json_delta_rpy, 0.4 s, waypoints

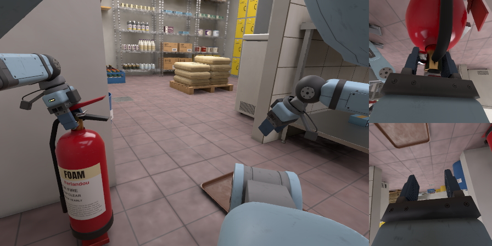R 539 155 472, 29 44 -85, -81 59 3, 58. L 298 748 478, 14 -31 -94, 92 39 1, 48. Camera -163 219 719, 88 31 -35, 34 -94 4

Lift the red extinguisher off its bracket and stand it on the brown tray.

{"right": {"position": {"x": -30.9, "y": 28.8, "z": -7.9}, "rotation": {"roll": 4.4, "pitch": -2.3, "yaw": 9.7}}, "left": {"position": {"x": 2.2, "y": -17.1, "z": -20.6}, "rotation": {"roll": 3.1, "pitch": 0.0, "yaw": -9.9}, "grip": 0.40}}
